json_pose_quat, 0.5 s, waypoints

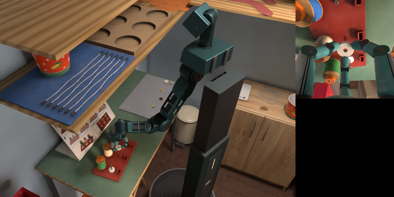R 234 400 986, 0 0 -100, -98 19 0, 30, tips 0 -22 153, 21 12 152, -21 12 152. Base. Camera -610 916 2223, 56 -50 -66, -66 -75 1
{"arm": {"position": [0.234, 0.400, 0.986], "rotation": [0.000, 0.637, -0.771, 0.003], "gripper": 0.030, "thumb": [0.000, -0.022, 0.153], "index": [0.021, 0.012, 0.152], "middle": [-0.021, 0.012, 0.152]}, "base": [0.000, 0.000, 0.000]}

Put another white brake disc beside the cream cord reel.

{"arm": {"position": [0.231, 0.408, 0.982], "rotation": [-0.003, 0.640, -0.769, 0.001], "gripper": 0.015, "thumb": [0.000, -0.013, 0.149], "index": [0.012, 0.007, 0.148], "middle": [-0.011, 0.006, 0.148]}}
